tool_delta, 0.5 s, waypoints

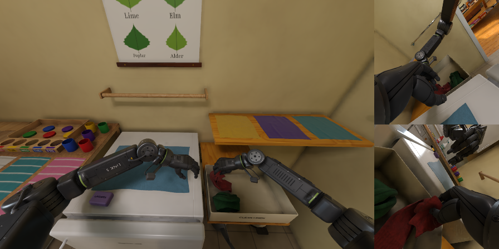R 159 560 383, -24 94 24, -97 -25 0, 0, tips 19 38 101, 18 54 107, 3 47 105, -11 42 102, -24 43 92. L 10 452 294, 31 95 -1, -95 31 0, 34, tips 12 -16 104, 18 -63 105, 3 -63 106, -11 -63 102, -23 -65 92. Base. Head 0 34. Camera 663, 0 57 82, 100 0 0

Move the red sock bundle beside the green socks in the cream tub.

R514500506456507511500t500530479i498472487m501489494r500500500l500500500 L500500500500500500499t500500500i500500500m500501500r500501500l500500500 B500500500
